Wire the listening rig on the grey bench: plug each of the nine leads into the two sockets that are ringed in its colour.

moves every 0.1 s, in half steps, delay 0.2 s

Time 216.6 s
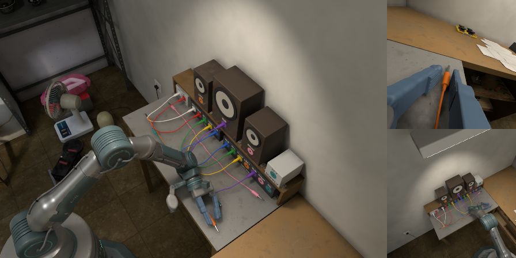C551 R507789364539537416410493456020e429692387

hold
hold
hold
hold
R498504500502500502500
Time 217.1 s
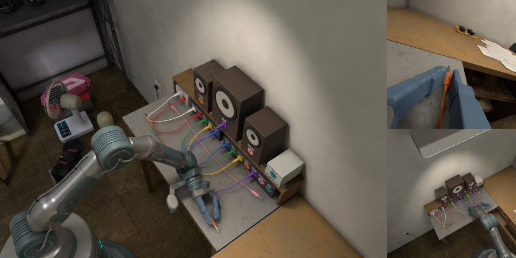C551 R508789364539536415411493456012e429692388

hold
hold
R498488498502500498500
R496468496504500496500
R496432490506502492500
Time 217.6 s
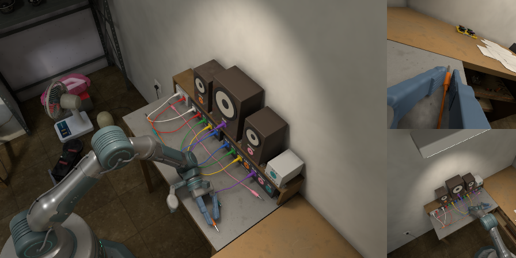C551 R508789364539537415411493456012e429693388

R500402484506502486500
R508382480510504482500
R514374478512504478500
R522370476510500476500
R528370478510496476500
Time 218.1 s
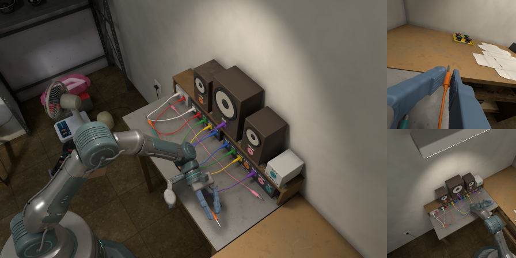C551 R509766361542538418410507457012e421679381

R534372479508494476500
R538372479508492474500
R542374481506490472500
R546374481504488472500
R550374481500488474500
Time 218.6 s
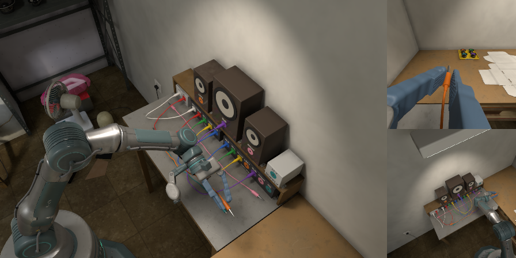C551 R518731356554535423416531455012e408665369

R550374481498486474500
R552376481496486474500
R554376481496486474500
R558380481494488474500
R560380479492488474500
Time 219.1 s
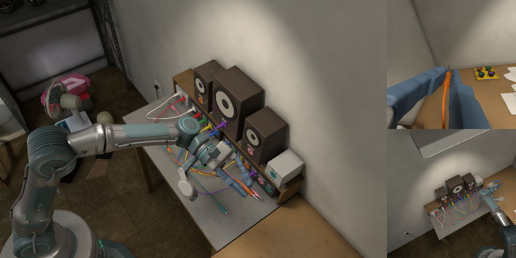C551 R532698350569521431431549446012e402660362

R566382479490490474500
R568382477490492474500
R572388477490492472500
R572394475490494472500
R572408475490498472500
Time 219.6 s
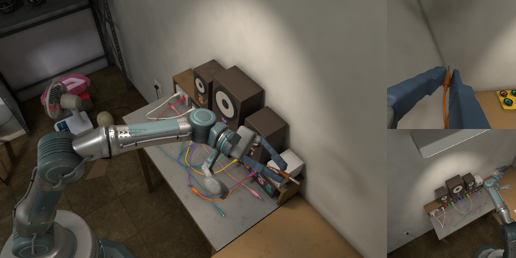C551 R550666344577499436449559438012e408662359

R570422475492500472500
R559438469494502472500
R541452465494502476500
R495472466494502492500
R450488477494500510500
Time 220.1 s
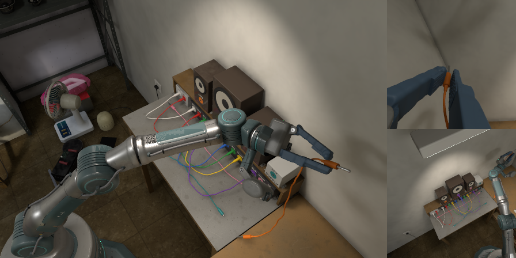C551 R569644336574477437465566434012e427677359

R416492501494496518500
R412502523496494520500
R421506547498492518500
R433504565500490514500
R441502575500488510500
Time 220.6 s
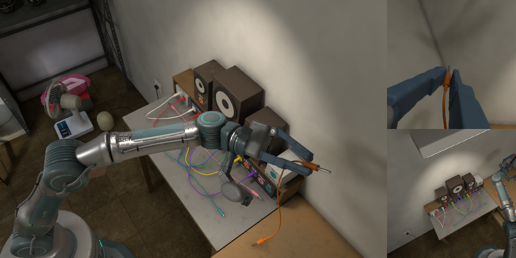C551 R553642336578480441461558429012e412664355

R447500579500486506500
R451498583500484504500
R457498587500484504500
R464498589500484504500
R474498592500484502500
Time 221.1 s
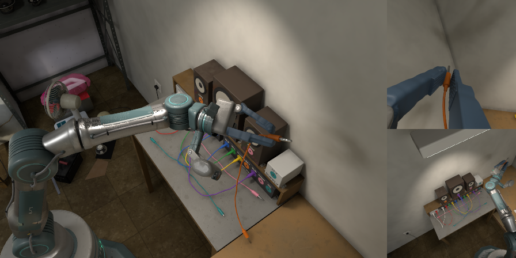C551 R540642355585485450466555424012e394655356

R490498594500484500500
R506496594500484498500
R522496592502486496500
R528496590502488494500
R514498590500488494500
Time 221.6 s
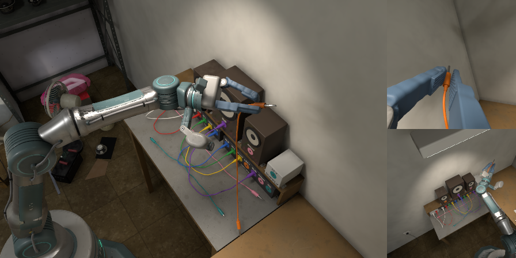C551 R536642383592486464477555420012e391655361

R494496592500486496500
R474492590500484498500
R465494587498482500500
R459496587496482500500
R455496583496482500500
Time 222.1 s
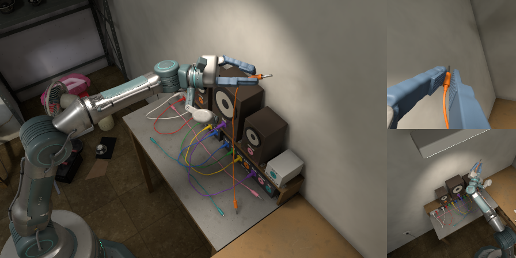C551 R536642408595483476489556418012e396659370

R449498571494484500500
R443498551492484502500
R436496509490488504500
R433494465490492504500
R439496433490498504500
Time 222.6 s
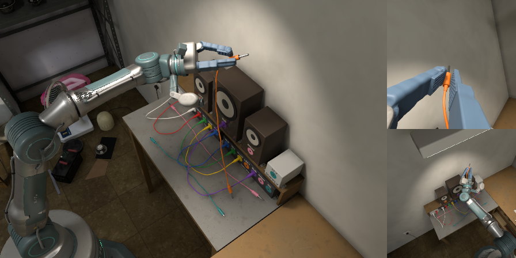C551 R523642427598483491501551414012e388657371

R449498419490502504500
R457506417488502504500
R459518423488502504500
R459540451486498508500
R458566483482494512500
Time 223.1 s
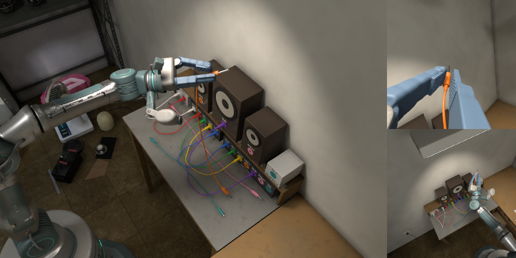C551 R508643409599485495502541409012e371649355

R460592511478490514500
R459612529476486518500
R459618543474482518500
R459618551474480518500
R461616559476478518500
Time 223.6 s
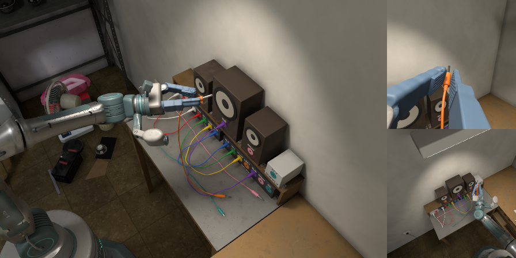C551 R497666410600496506506523403012e361648347

R463612563476478518500
R463606569478478516500
R463602575480478516500
R465600581480478514500
R467598585480478512500
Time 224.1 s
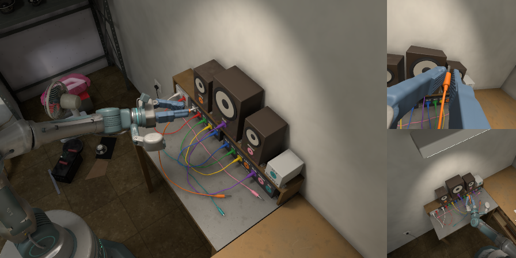C551 R487698427596514524524503403012e363648350

R469596587482478512500
R472590592484478512500
R478586594486482510500
R486586596488484508500
R498582600492486508500
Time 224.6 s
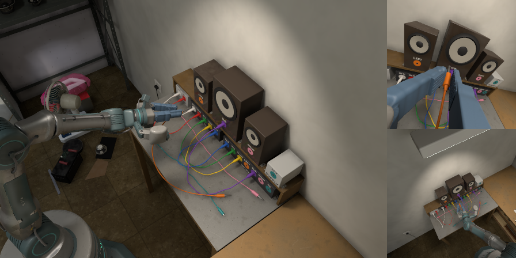C551 R479724452588530538542490410012e373651363

R510576598494490506500
R524566590498494502500
R535554577500496500500
R533534553
R524516528
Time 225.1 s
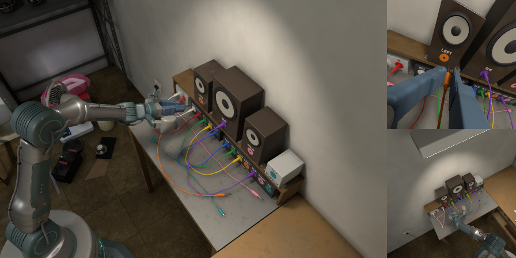C551 R482746478582537543551486415012e386662386

R512500510
R504496500
hold
hold
hold
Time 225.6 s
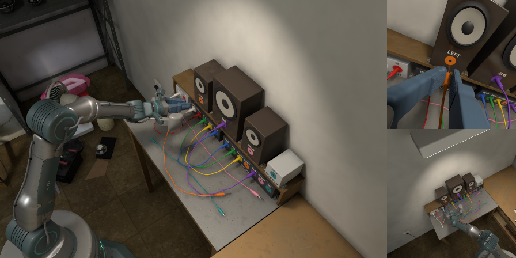C551 R486751485582536544551486415012e391668394

R508494500
R518492504502500498500
R520496506
R518500508
R514502508
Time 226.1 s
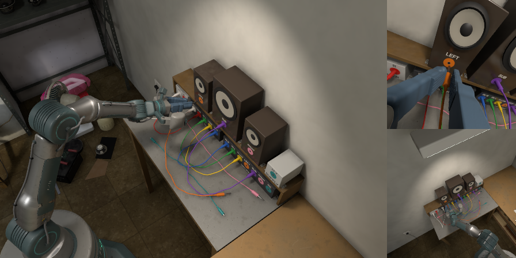C551 R489750485582536544551486415012e392668395

R512502506
R510502504
R508500502
R508498504
R510494504
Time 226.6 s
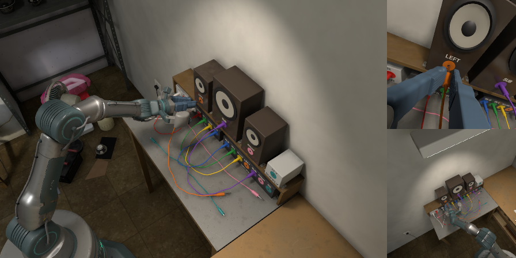C551 R493752488582536544551486415012e395671397

hold
hold
hold
R508496504
R516496508
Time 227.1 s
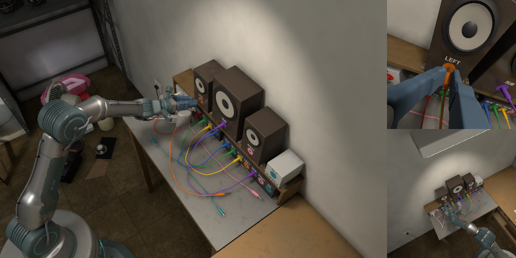C551 R495751489582536544551486415012e396672398

R520496510
R520496510
R520496510
R520496510
R516496508
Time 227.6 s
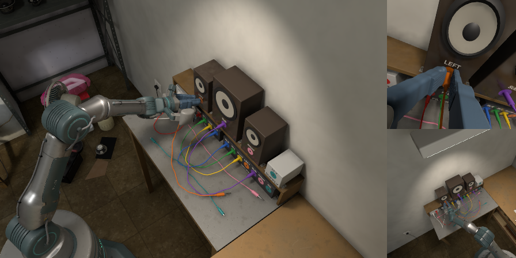C551 R498751491582536544551486415012e398674399

R512496506
hold
hold
R516496508
R518496508
hold
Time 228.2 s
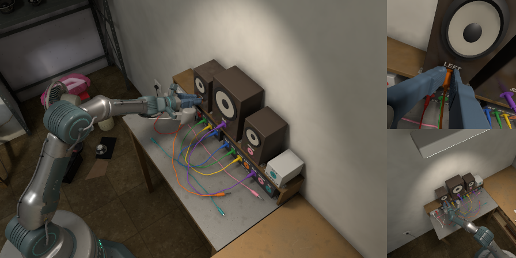C551 R499752492582537544552486415012e399676400

R516494508
R508492502
R502492498502502498510
R500492496502502498509
hold
hold
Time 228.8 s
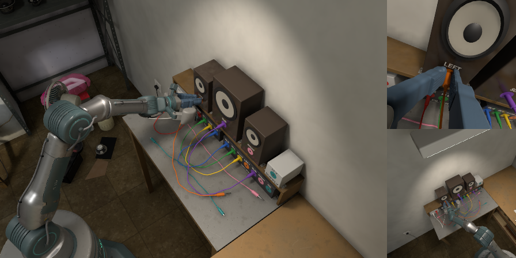C551 R499752492582537544552486416012e398675400

hold
hold
hold
hold
R490486490
R484476478
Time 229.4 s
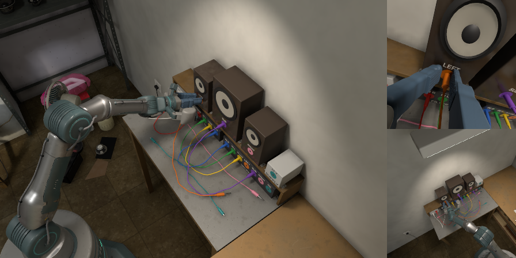C551 R499751492583536544551486415021e398675400

R485466450500502500500
R489464422500504500526
R498468394500506500500
R506476380500510500500
R514486372500512500500
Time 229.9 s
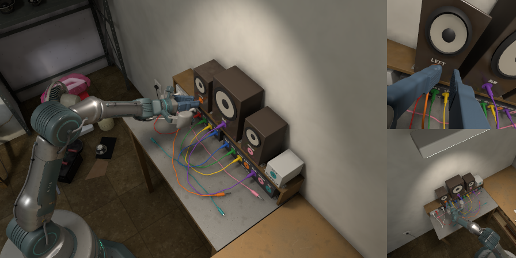C551 R496744479583536542549486414021e394668392

R516492372500512500500
R518500372500512502500
R520504372500514502500
R524512372498514500500
R524516374498514500500
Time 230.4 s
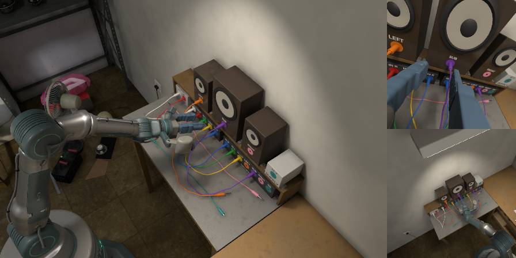C551 R500742445587536534541487410047e390659375

R524524376500514500500
R524532378500514500500
R524544384500514500500
R526554390500514500500
R526570402500514500500
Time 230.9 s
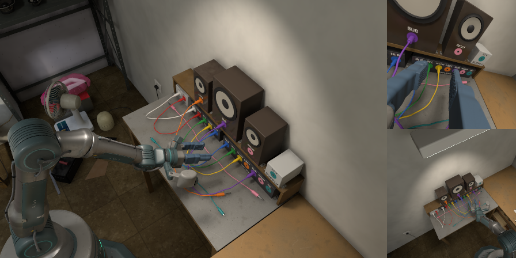C551 R507750412590536523530486406047e392656365

R523586418498514500500
R521592444
R519586470500504500500
R512562488
R506536496500502500500
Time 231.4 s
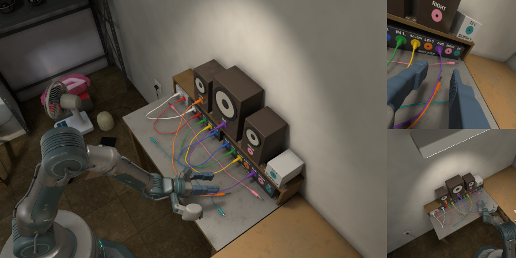C551 R514772391592537515521486403047e408664364

R502514498
hold
hold
hold
hold
hold
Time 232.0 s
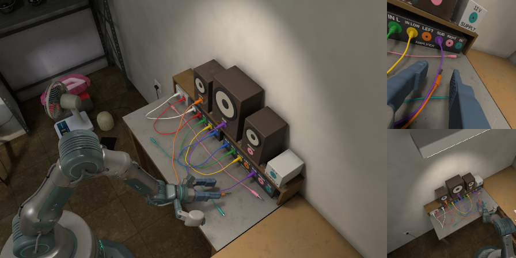C551 R516779390592537514520486403047e417670366

R500498502
hold
hold
hold
R504504506500502500474
R512512512500506500500
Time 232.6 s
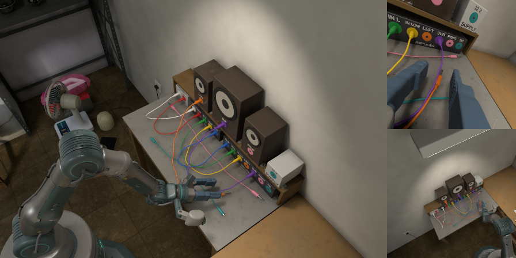C551 R516779390592537514520486403047e417670367

R514524514500508500500
R510530512500510500500
R504530506
R500526502
R498518502
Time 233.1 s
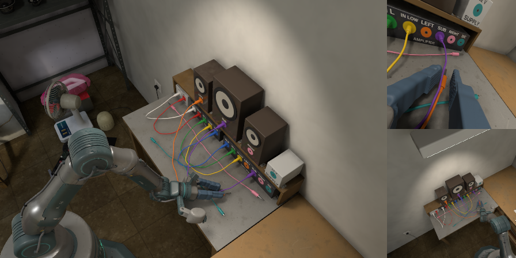C551 R519785394592537508514486402021e421675371

R498512504
R498508504
R498508502498500502481
hold
hold
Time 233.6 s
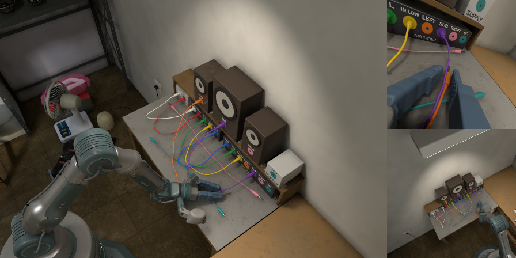C551 R519788394593536508513487402019e423678373

hold
hold
hold
R480502494
R462496491
R438488491
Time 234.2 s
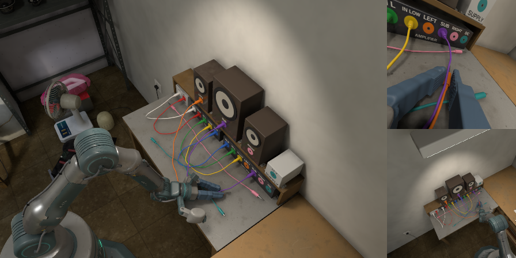C551 R519789395593536508514487402012e423678374

R428478493
R440460495
R460444495
R480444496
R492454498
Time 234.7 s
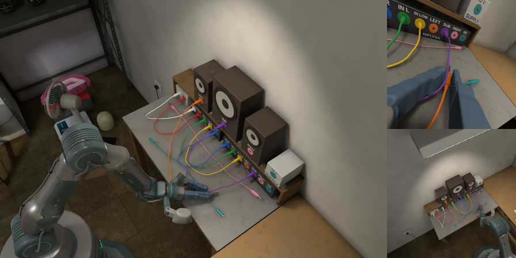C551 R505784393593537508514486402012e415671373

R498474500
hold
hold
hold
R500482498
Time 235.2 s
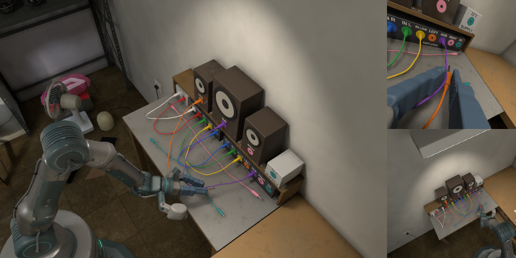C551 R503775393592538507514486402012e407665370

R502464500
R510446508496494498500
R524436518490484496500
R543450533484472492500
R561476545478462488500
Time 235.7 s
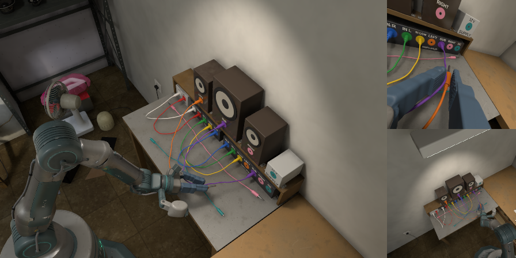C551 R504769394593537509515485402012e403662367

R577512557474456484500
R581540561476456482500
R575560557484466486500
R563564547490476490500
R543550533496488494500
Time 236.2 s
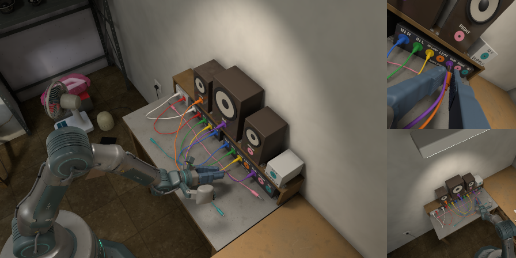C551 R521766407589531532543462418012e414668366

R526530518
R510512510
R502502502500500500500
hold
R498498498
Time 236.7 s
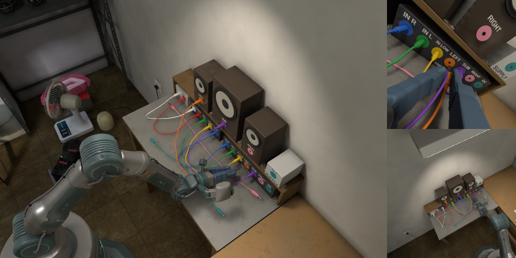C551 R533778415587528541549456425012e427680370

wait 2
R500498500
R506496502
R514496506498500502500
R516498508
R516500510498502502500
